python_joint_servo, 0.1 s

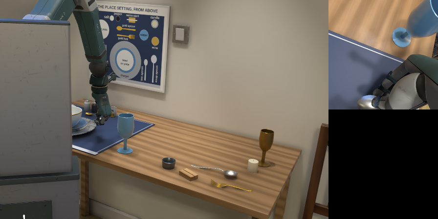R joints 33 40 115 24 124, 475 -243 85, 56 22 -80, -73 -31 -60, 0, tips 15 39 124, 21 52 125, 4 52 125. Torso joints 668. Base. Camera -966 -99 583, 92 -27 -29, -27 -96 6
arm.servo_j([0.584, 0.697, 2.002, 0.416, 2.165])
arm.gripper.move(0.000)
arm.move_thumb(0.015, 0.039, 0.124)
arm.move_index(0.021, 0.052, 0.125)
arm.move_middle(0.004, 0.052, 0.125)
torso.move(0.668)
base.move(0.000, 0.000, 0.000)

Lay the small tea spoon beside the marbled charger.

arm.servo_j([0.580, 0.735, 2.008, 0.373, 2.172])
arm.move_thumb(0.016, 0.047, 0.122)
arm.move_index(0.020, 0.045, 0.122)
arm.move_middle(0.004, 0.048, 0.123)
